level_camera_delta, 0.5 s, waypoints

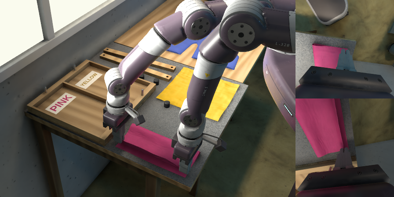R -73 815 798, -1 100 0, -51 0 -86, 2. L 131 818 679, 0 100 1, -51 0 -86, 2. Base. Camera 849, 2 63 77, 100 -2 0

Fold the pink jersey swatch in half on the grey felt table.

R497512495500500500513 L498511496500500501513 B500500500
